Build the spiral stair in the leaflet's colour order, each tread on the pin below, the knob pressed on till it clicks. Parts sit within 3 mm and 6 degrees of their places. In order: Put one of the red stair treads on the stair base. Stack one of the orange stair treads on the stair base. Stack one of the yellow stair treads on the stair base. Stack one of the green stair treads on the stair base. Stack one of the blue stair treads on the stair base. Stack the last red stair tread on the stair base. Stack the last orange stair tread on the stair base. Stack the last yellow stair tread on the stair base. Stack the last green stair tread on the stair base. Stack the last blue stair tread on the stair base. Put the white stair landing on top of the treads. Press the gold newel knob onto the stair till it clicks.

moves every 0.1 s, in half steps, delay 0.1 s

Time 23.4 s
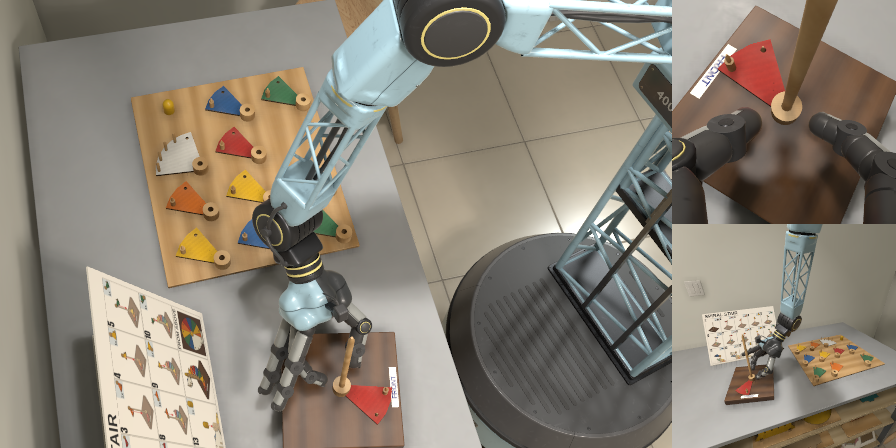C561 R520836371531574441414496449044t500467675i530620661m500533678r470619662e542680423

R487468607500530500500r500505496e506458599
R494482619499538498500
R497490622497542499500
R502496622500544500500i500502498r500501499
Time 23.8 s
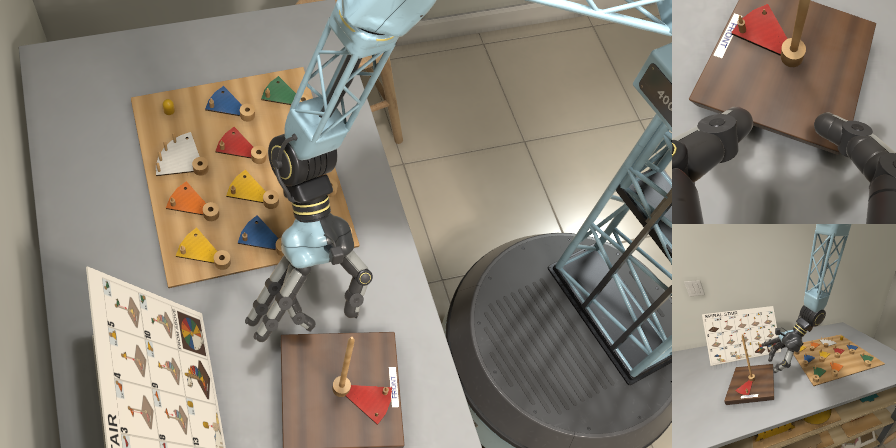C561 R518830396515574434404496474052t500461675i530623659m500536678r470624657e544670448

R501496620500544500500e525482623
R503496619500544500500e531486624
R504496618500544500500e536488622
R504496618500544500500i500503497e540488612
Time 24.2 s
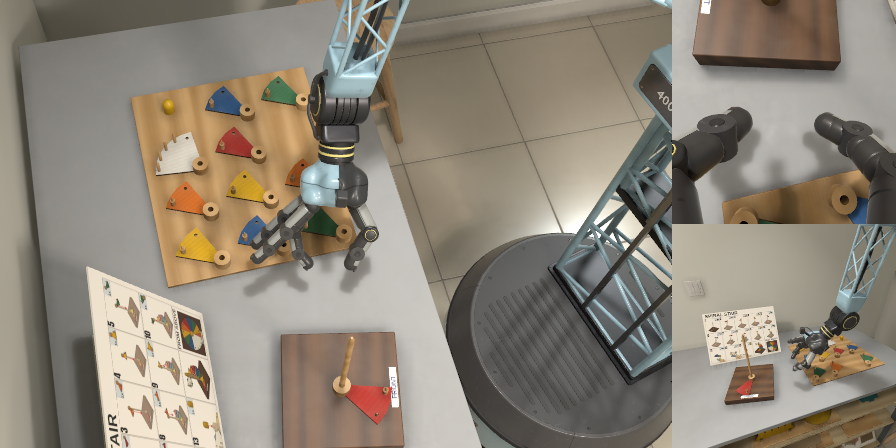C561 R518830417496574433400496502052t500461675i530623659m500536678r470625657e548667467

R506496617500542500500e544492608
R505498620500542500500e548494601
R506496617500542500500e548496594
R507500610500540500500e547498584
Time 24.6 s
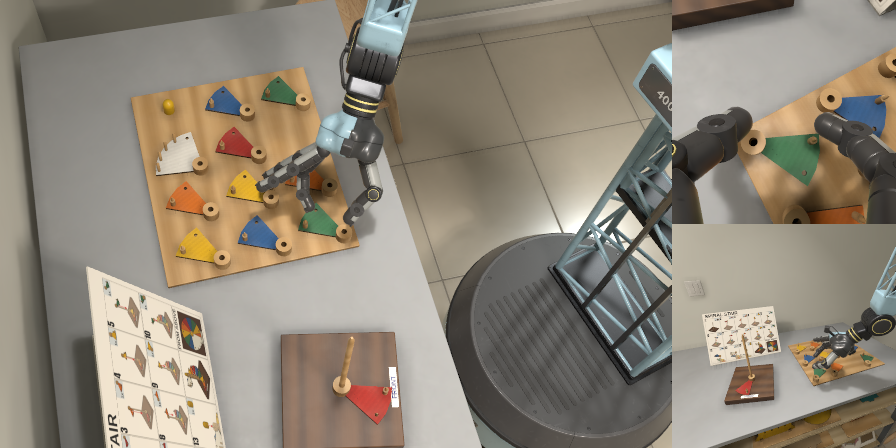C561 R518829442476574438405496532052t500461675i530622659m500536678r470625657e557665489

R504504600500536500500e544502574
R505514581500530500500
R503524560500522500500
R502532533500512500500
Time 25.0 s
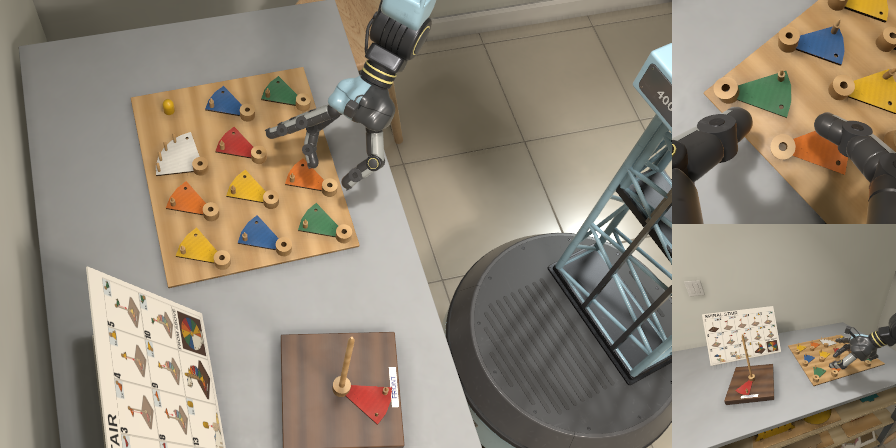C561 R519831461462574445416496554052t500461675i530622659m500536678r470625657e566666505

R499530512
R500520500
hold
hold
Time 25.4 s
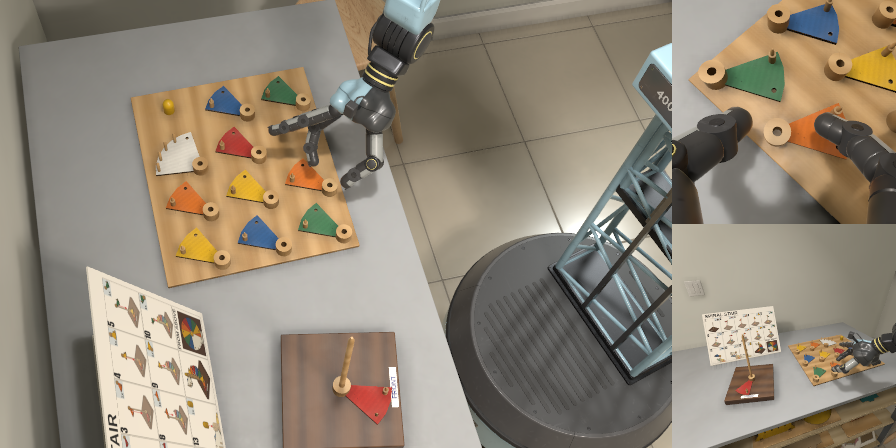C561 R519836464460574446418496557052t500461675i530622659m500536678r470625657e567671508

hold
R502508499t500503500i500502498m500497500
R504518498t500504500m500496500
R504530498m500496500
R501534497t500504500i500503497m500496500
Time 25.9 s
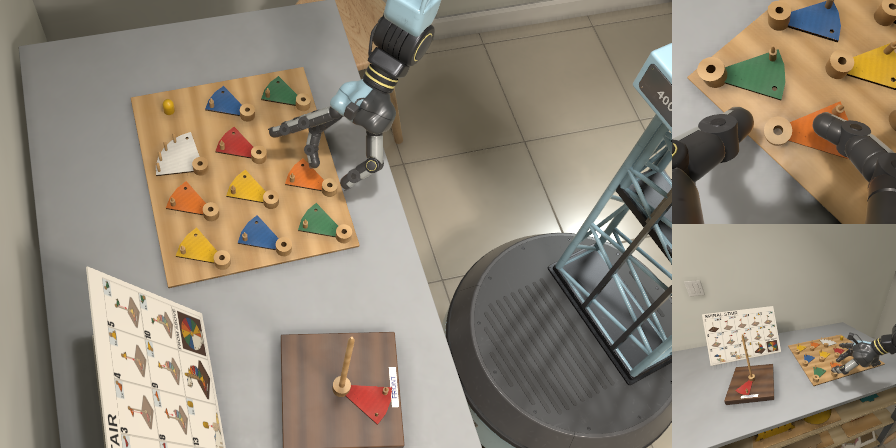C561 R519838464460574446418496557048t500463675i530622660m500534678r470625657e566673508

R502534499t500504500m500496500
R500528500t500504501m500496501
R502524499t500504501m500496501
R500520500t500504500m500496500
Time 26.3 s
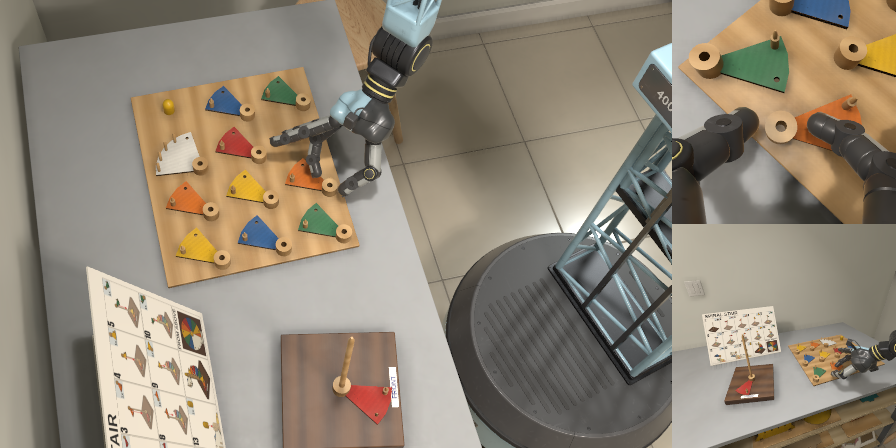C561 R520844464460574446418496556039t500467676i530621660m500529678r470625657e565679509

R500516500t500505500m500494500e502516508
R501510502t500505500m500494500
Rt500505500m500495500
Rt500501500m500494500
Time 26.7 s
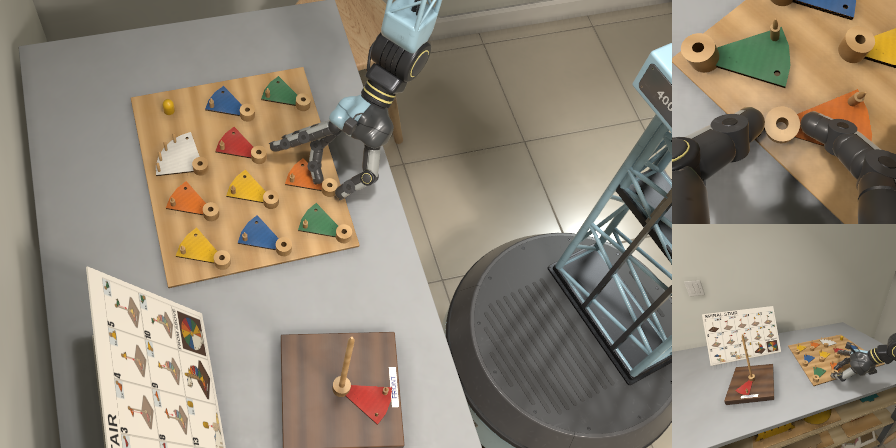C561 R519848464460574446418496557029t500472676i530621660m500524678r470625657e565683510

Rm500494500
Rt500504499m500496499
R501498497t500510497i500501499m500489495r500496504
R501482497t500515495i500497502m500482492r500493506
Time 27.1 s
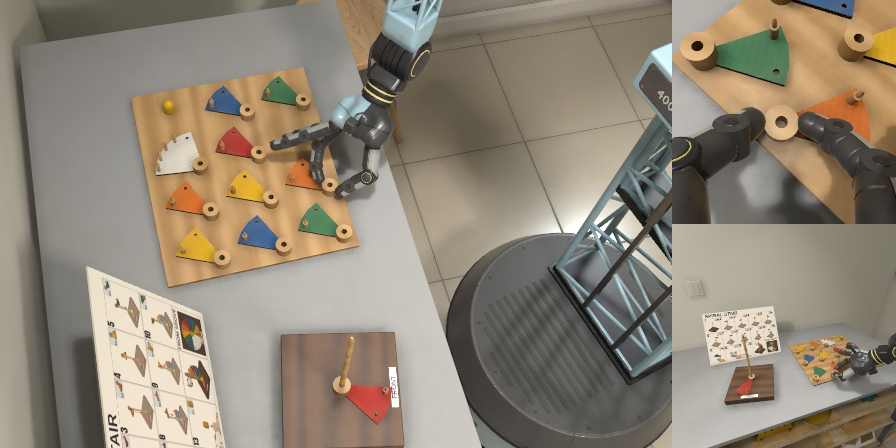C561 R520848464460574446418496557025t500473676i530620661m500521678r470624658e565683510

R500460496t500513496i500493505m500483493r500493506
R501432488500508500500t500508498i500493505m500490497r500492506
R504420473500516500500t500506498i500496503m500492497r500492506
R505428463500524500500t500507498i500499500m500491497r500492506
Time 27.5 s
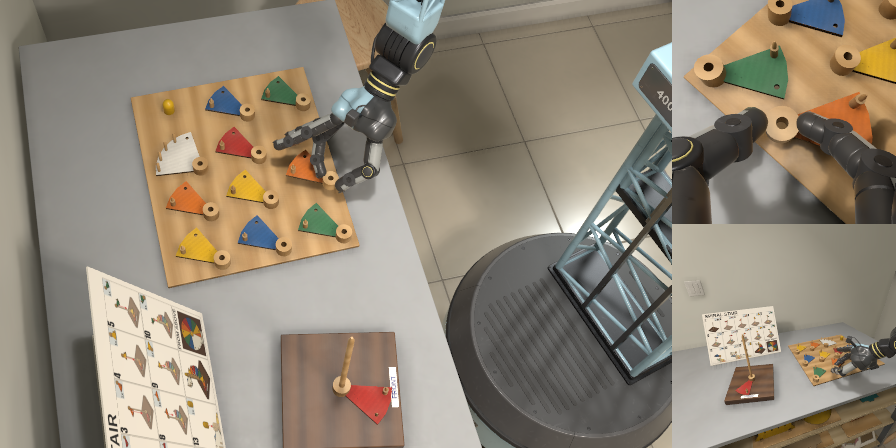C561 R520836461456574449421496561024t500474676i530607671m500521678r470614666e567671508

R508446455500528500500i500501499r500492505e493446461
R506458452500530500500m500490497r500492505e477454440
R504460448500532500500t500509497m500487496e470458428
R506460447500536500500t500511497i500504497m500485495r500494504e472462422
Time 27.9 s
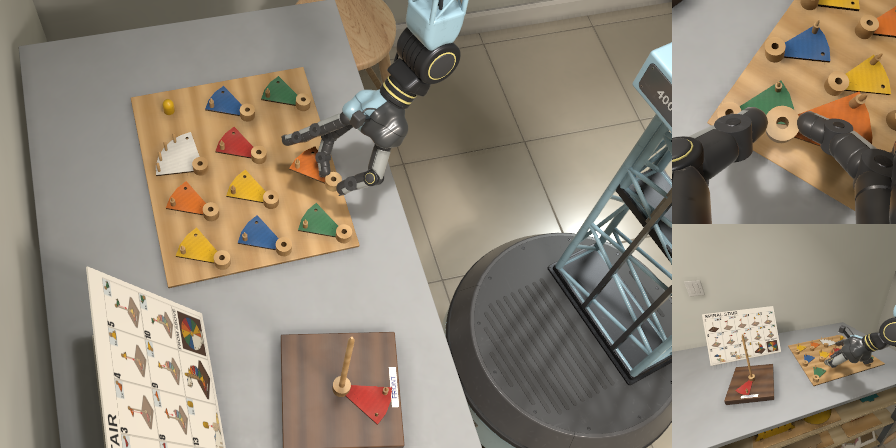C561 R520825452447574459436496577024t500474676i530604673m500521678r470605672e564660498

R508462443500538500500t500513496m500482493e470464414
R506460440500540500500t500514495m500480492r500497501e469466405
R506460435500542500500r500500499
R507458433500544500500r500500499
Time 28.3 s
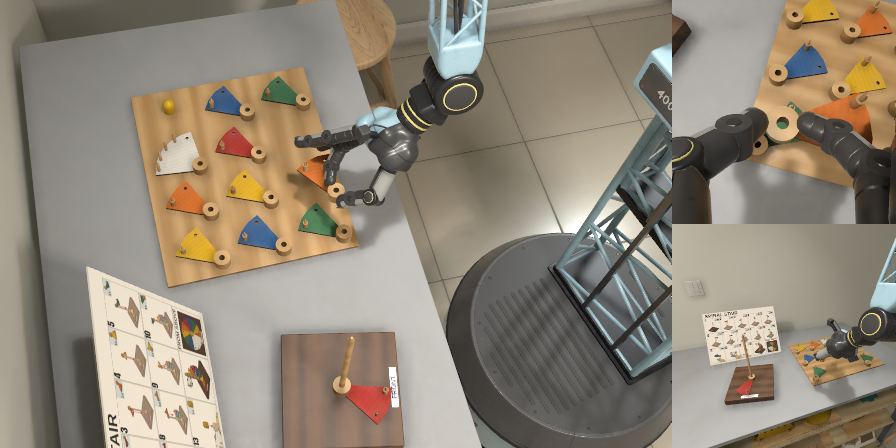C561 R521818442439574473457497590023t500475676i530602674m500521678r470600674e560654485

R506458431501546502500r500496502
R506458431503546501500r500494503
R505458429502546499500
R504458432502546499500
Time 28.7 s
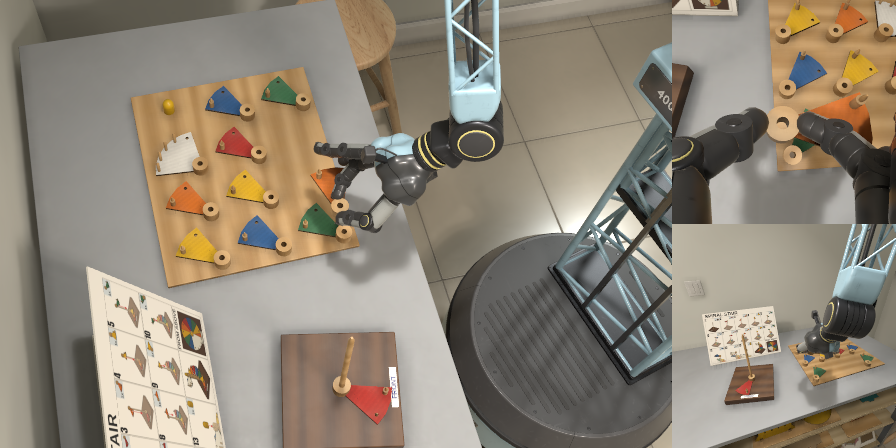C561 R522810429433574494487496599023t500475676i530602674m500521678r470597676e555648462

R503460435501546502500
R502460433501546502500
R502458431500546500500
R500458432502546499500
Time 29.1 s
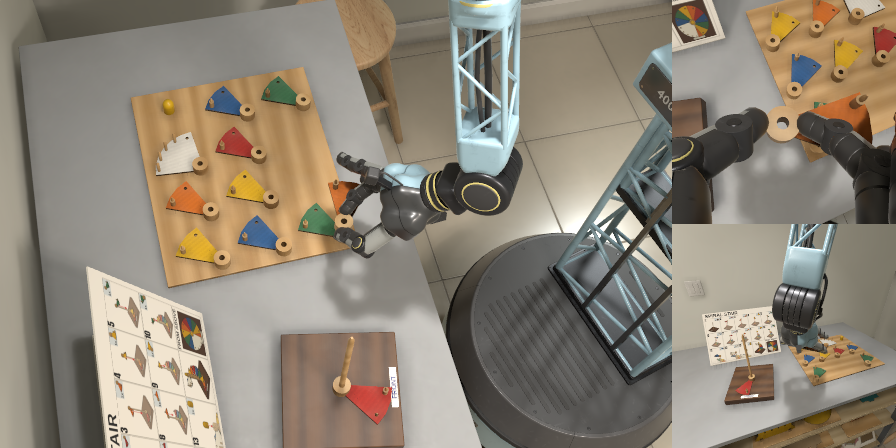C561 R523800415436574518524496597023t500475676i530602674m500521678r470595676e557638435

R500458432502546499500
R499458430500548500500
R499458430500548500500
R500458432500548500500e523486433
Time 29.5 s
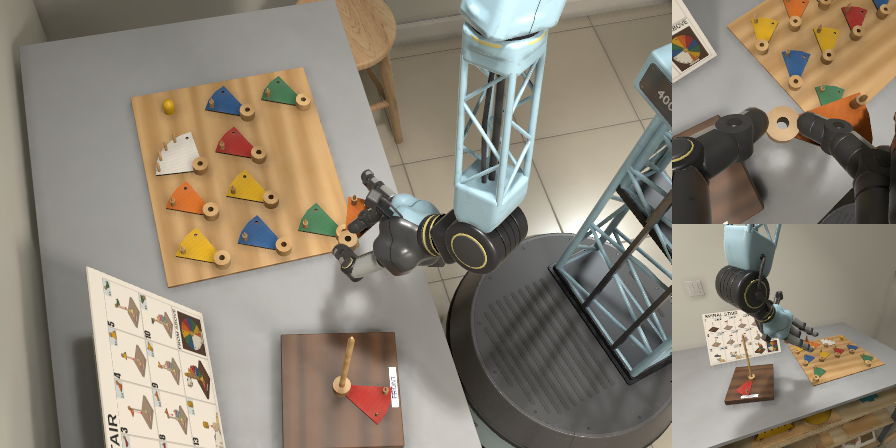C561 R524791402445574539554496584023t500475676i530602674m500521678r470595676e562633419

R497458431500548500500e520492437
R496460429500548500500
R494462430500550500500
R496466434500550500500
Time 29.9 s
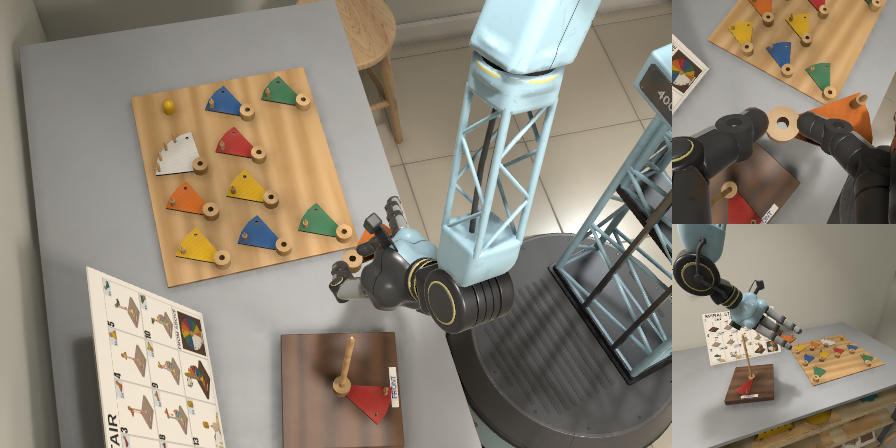C561 R525784390459574553576496564023t500475676i530602674m500521678r470595676e565632410

R494470435500548500500
R495478437502546499500
R493488440502544499500
R492498447500540500500
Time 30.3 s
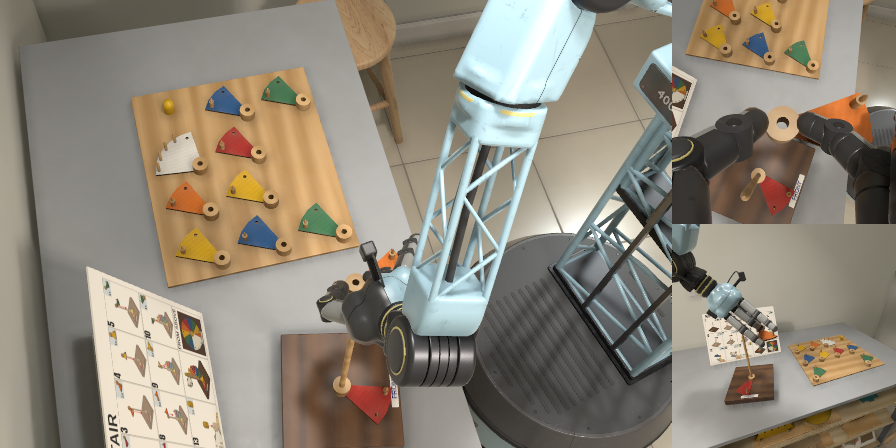C561 R525778376482574565595496531023t500475676i530602674m500521678r470595676e563639401

R492504456500534500500
R495506469500526500500
R497508477500520500500t500511496i500506496m500483494r500499500
R497504486500512500500t500507498m500490497
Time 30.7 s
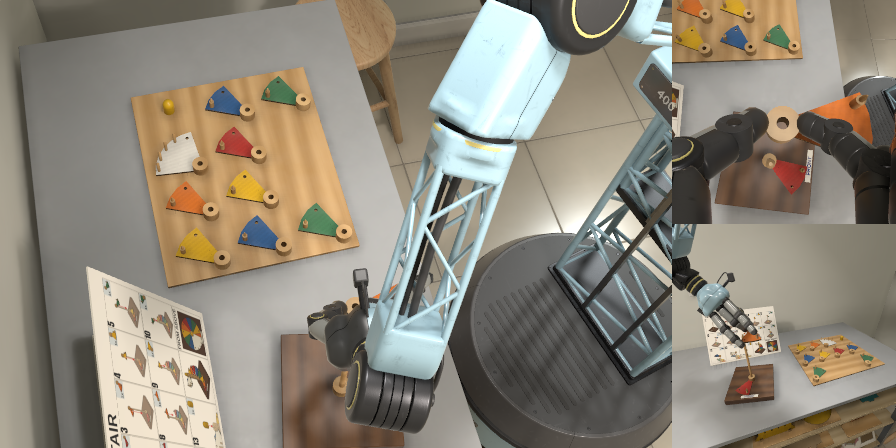C561 R524779369496574567599496511023t500475676i530602674m500521678r470595676e561646397

R499502494t500506498m500492497
hold
Rm500491497
hold
R500502491
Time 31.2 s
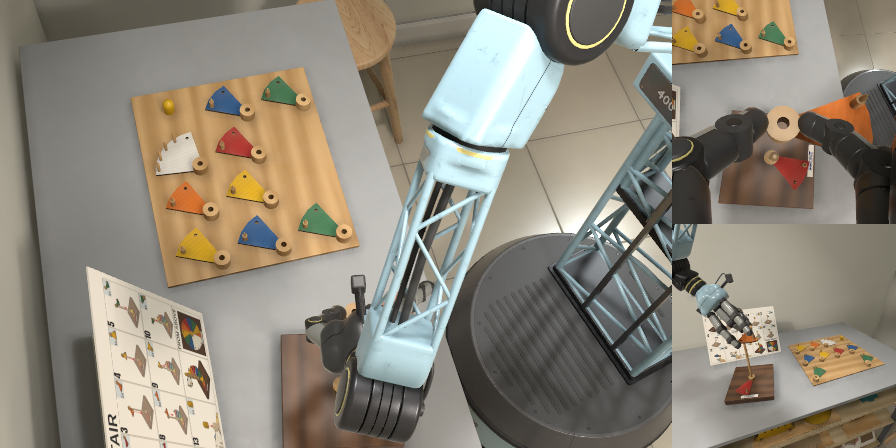C561 R524779368497574567599495509024t500475676i530602674m500522678r470594676e560647396

R499502478500498500500
R499504469500496500500
R499502469501496502500
R500506479501496502500
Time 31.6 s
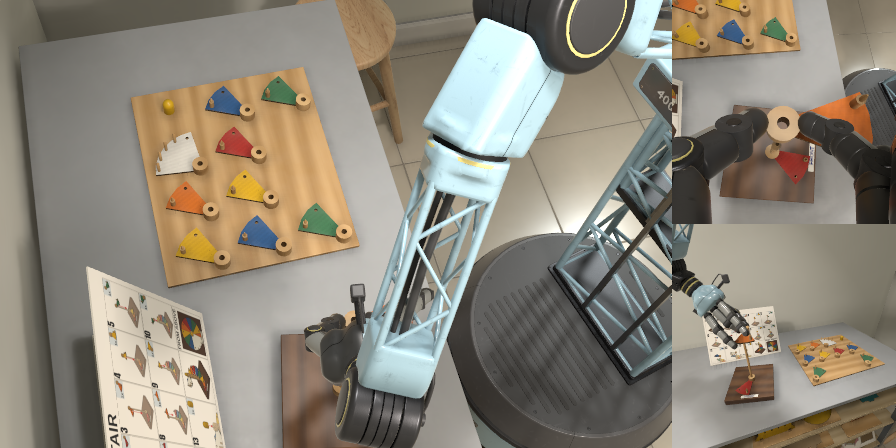C561 R523780363496574567599496511024t500475676i530602674m500522678r470594676e561649392

R500510491
R499514498
R500514500
R500518500
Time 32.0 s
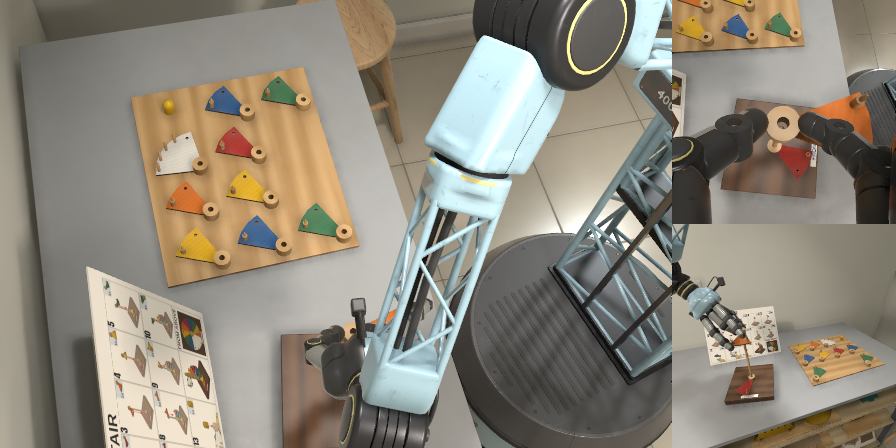C561 R523782361495574567599496512024t500475676i530602674m500522678r470594676e560651391

R500522500
R500530500
R500542500
R500556500
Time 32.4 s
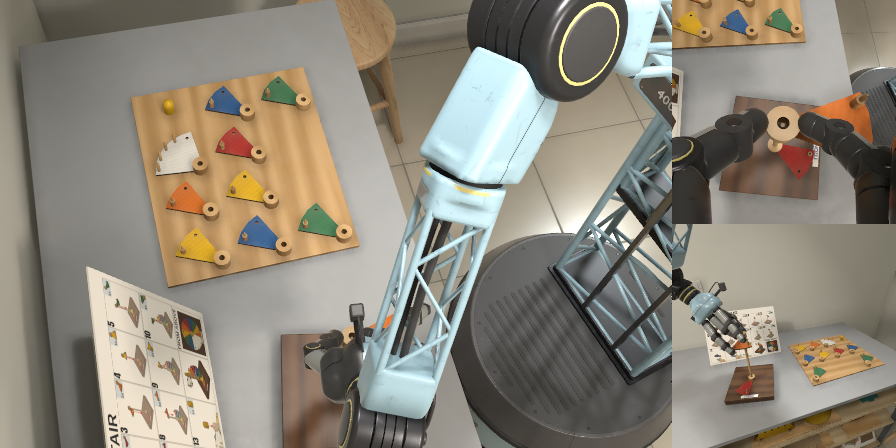C561 R523787361495574567599496512024t500475676i530602674m500522678r470594676e559656389

R500568500
R501578502e482558492
R503584501m500489497
R500586500t500508498m500487496
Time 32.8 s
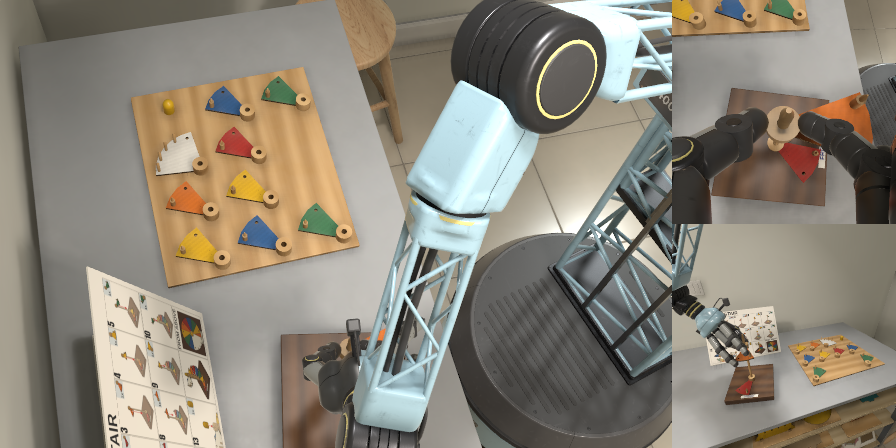C561 R523800361495574567599496512024t500475676i530602674m500522678r470594676e557664387

R500586500t500509497m500486495
R502584499t500511496m500484494
R501582502498500501500t500512496m500482494
R500572500t500514495m500480492
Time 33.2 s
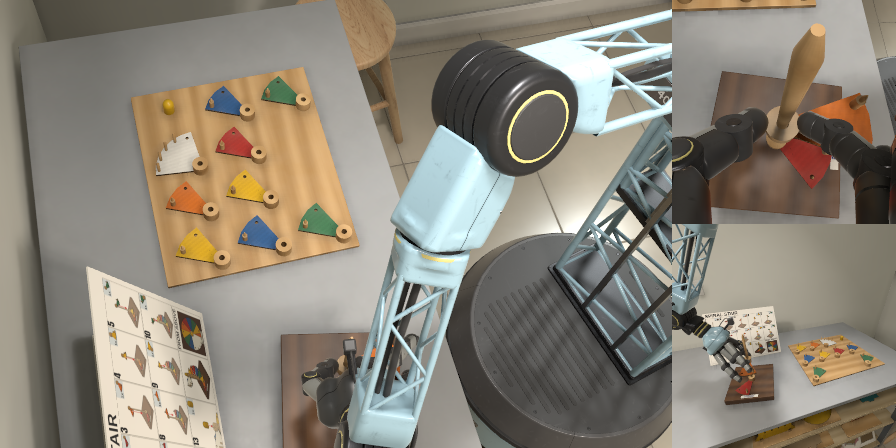C561 R523818361495573568599496512023t500475676i530602674m500521678r470594676e554678383

R500562500t500513495
R502548499
R503536501
R500520500t500512496m500483494
